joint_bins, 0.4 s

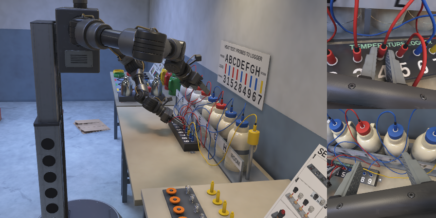R joints 89 60 -98 124 -38 -34 114, 576 -266 1108, 70 30 -65, 39 -92 0, 70. L joints 51 17 -117 80 33 -48 76, 584 51 823, 82 -27 -50, -32 -95 -1, 17. Torso joints 858. Base. Camera 118 -1598 1460, 20 93 -31, 98 -20 5

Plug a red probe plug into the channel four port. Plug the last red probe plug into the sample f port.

128 128 128 128 128 128 128 163 132 136 168 143 46 122 156 38 128 128 128 128
